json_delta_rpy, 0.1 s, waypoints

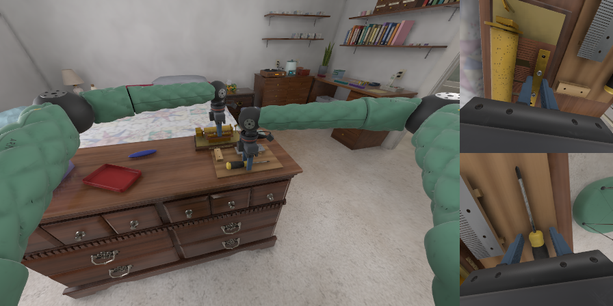R 662 -136 25, 0 0 -100, -99 -12 0, 52. L 860 -24 76, 0 0 -100, -99 -14 0, 17. Base. Head -6 35. Camera 144 -10 460, 81 -8 -58, -10 -100 0

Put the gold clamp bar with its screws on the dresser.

{"right": {"position": {"x": 0.2, "y": 0.4, "z": 1.0}, "rotation": {"roll": 0.0, "pitch": 0.4, "yaw": 0.0}}, "left": {"position": {"x": 0.1, "y": 0.3, "z": 2.8}, "rotation": {"roll": -0.2, "pitch": -0.3, "yaw": 0.1}, "grip": 0.00}, "base": {"forward": 0.0, "left": 0.5, "turn_left": 0.0}, "head": {"pan": 0.5, "tilt": -0.2}}
